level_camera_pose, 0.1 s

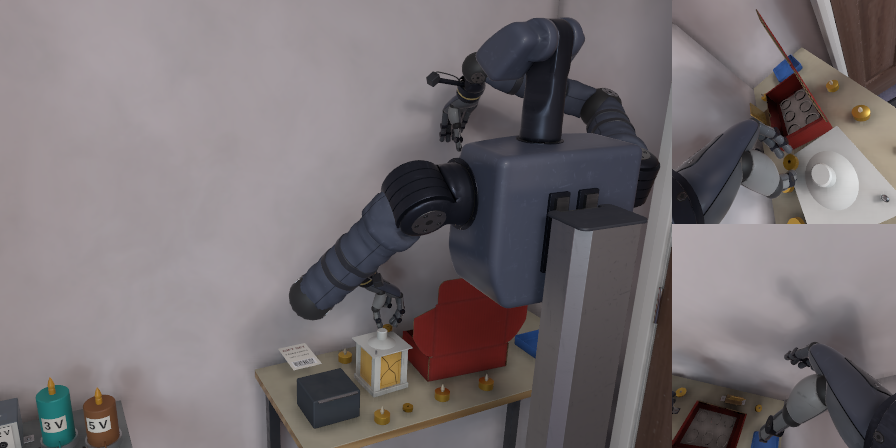R 297 343 1642, 0 100 0, -16 0 99, 96, tips 15 -12 123, 21 106 124, 4 106 125, -13 107 122, -28 104 102. L 136 795 1521, -2 100 0, -89 -2 -45, 25, tips 15 -27 124, 24 -67 126, 5 -67 125, -10 -42 59, -22 -40 53. Camera 1721, 0 33 95, 100 0 0
R574586661500600500484500599096t500500500i500500500m500500500r500500500l500500500 L534699630498600500411498455025t500500500i500500500m500500500r500500500l500500500

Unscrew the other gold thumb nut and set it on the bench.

L534699631499600500400499503027m501499500r500501505l501500504
